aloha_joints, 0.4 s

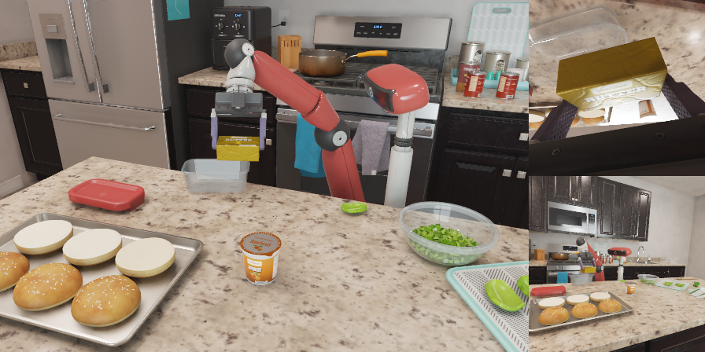R joints -34 9 6 46 32 109 -57, 299 341 1030, -19 51 -84, -93 -36 -2, 100. Torso joints 186. Camera -106 1186 1369, 34 -85 -41, -93 -37 0
[-0.599, 0.162, 0.108, 0.798, 0.552, 1.908, -0.987, 0.91, 0.186]

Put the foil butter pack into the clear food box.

[-0.628, 0.301, -0.003, 0.678, 0.635, 1.921, -1.038, 0.72, 0.186]
